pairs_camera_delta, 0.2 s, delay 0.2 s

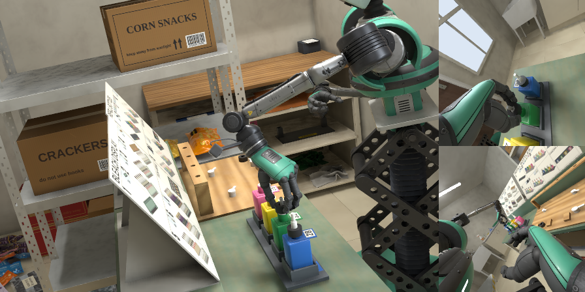R 372 -140 1716, 44 25 -86, -88 31 -36, 51, tips 15 14 124, 24 80 126, 6 80 125, -10 40 66, -21 39 60. L 145 138 1201, 21 91 37, -72 -11 68, 25, tips 15 -24 125, 23 -64 125, 7 -65 125, -10 -43 56, -22 -42 51. Base. Camera 707, -17 -92 -34

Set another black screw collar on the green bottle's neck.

R: position x=+0 y=+0 z=+0 grip=-1 thumb thumb_x=+0 thumb_y=+0 thumb_z=+0 index index_x=+0 index_y=+0 index_z=+0 middle middle_x=-1 middle_y=-1 middle_z=+0 ring ring_x=+0 ring_y=+0 ring_z=+0 little little_x=+0 little_y=+0 little_z=+0 | L: position x=-1 y=+1 z=+1 rotation rx=+0.0 ry=+0.0 rz=+0.1 grip=-15 thumb thumb_x=+1 thumb_y=-18 thumb_z=-4 index index_x=-1 index_y=+6 index_z=-2 middle middle_x=-1 middle_y=+10 middle_z=-4 ring ring_x=+0 ring_y=+0 ring_z=+0 little little_x=+0 little_y=+0 little_z=+0 | base forward=+0 left=+0 turn_left=+0.0
